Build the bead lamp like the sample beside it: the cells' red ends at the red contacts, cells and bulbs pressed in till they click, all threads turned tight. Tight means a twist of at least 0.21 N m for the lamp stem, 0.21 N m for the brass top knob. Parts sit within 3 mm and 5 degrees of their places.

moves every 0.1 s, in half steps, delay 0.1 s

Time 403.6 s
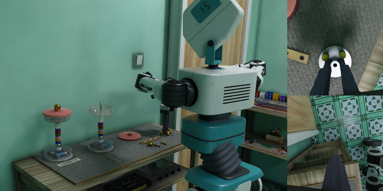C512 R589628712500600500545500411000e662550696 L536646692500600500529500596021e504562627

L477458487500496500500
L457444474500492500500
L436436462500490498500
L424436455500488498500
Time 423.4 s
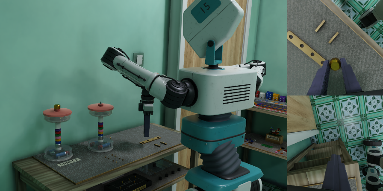C512 R589628712500600500545500411000e662550696 L507632643500600501514501401027e469530588

L435402489498454500500
L435402489498454500500
L432404489498454502500
L423412487500454502500
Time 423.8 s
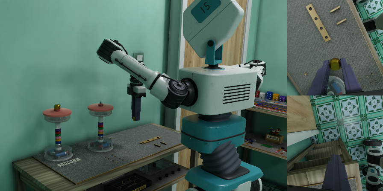C512 R589628712500600500545500411000e662550696 L492610641501600500548500413027e467522573

L417424485500454500500
L407434484498454500500
L401442484498454502500
L407450484500456502500
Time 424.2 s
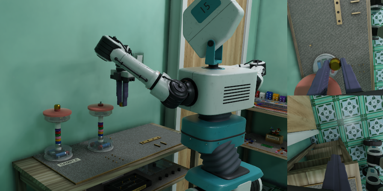C512 R589628712500600500545500411000e662550696 L474593637501600500576499435027e467519563

L419460485500462502500e504492488
L444476490500476502500
L470490495500488502500
L488500498
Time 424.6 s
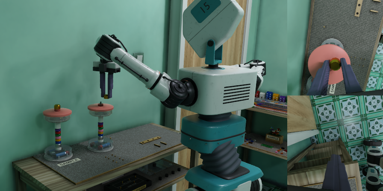C512 R589628712500600500545500411000e662550696 L457584634501600500591499458027e467518560

hold
hold
hold
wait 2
L496500498
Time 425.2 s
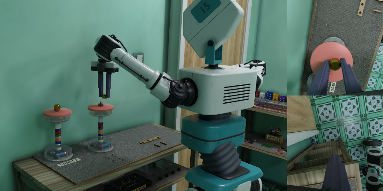C512 R589628712500600500545500411000e662550696 L455584634500600500592500460027e467518560

L490500494e494510498
L482502491e490516496
L480502491e490516494
L486506495
